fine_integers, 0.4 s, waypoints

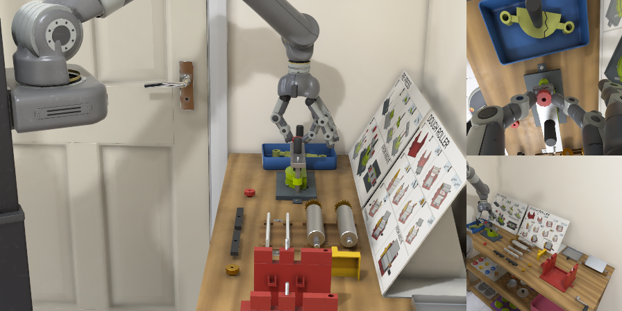R 731 111 926, 0 0 -100, 76 -65 0, 22, tips 0 -24 175, 30 97 176, 0 21 177, -30 95 176. Base. Camera -259 -1648 1551, 39 86 -32, 91 -41 0
73090,11114,92568,28555,13093,23,2203,0,-2423,17511,3034,9696,17580,0,2110,17742,-3034,9470,17607,0,0,0

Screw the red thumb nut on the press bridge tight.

73007,11229,92638,31422,-1283,-49,690,0,-1437,17207,3034,9646,17604,0,637,17198,-3034,9460,17615,21,1,3
